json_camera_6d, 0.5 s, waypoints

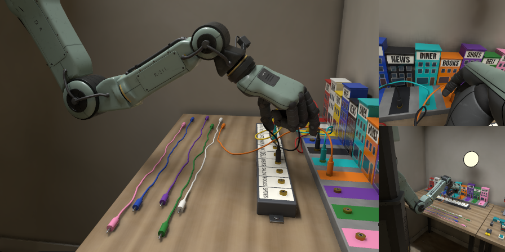R 226 2 788, 33 77 54, 77 11 -63, 55, tips 19 5 149, 20 106 150, 8 53 90, -13 49 79. Base. Camera 330, -1 -96 -28
{"arm": {"position": [0.226, 0.002, 0.788], "rotation": [0.543, -0.627, 0.558, 0.771, 0.109, -0.627], "gripper": 0.055, "thumb": [0.019, 0.005, 0.149], "index": [0.020, 0.106, 0.150], "middle": [0.008, 0.053, 0.090], "ring": [-0.013, 0.049, 0.079]}, "base": [0.000, 0.000, 0.000]}

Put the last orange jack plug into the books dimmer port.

{"arm": {"position": [0.197, -0.010, 0.860], "rotation": [0.483, -0.627, 0.611, 0.828, 0.100, -0.552], "gripper": 0.029, "thumb": [0.022, 0.023, 0.129], "index": [0.022, 0.085, 0.130], "middle": [0.008, 0.052, 0.089], "ring": [-0.013, 0.049, 0.079]}, "base": [0.000, 0.000, 0.000]}
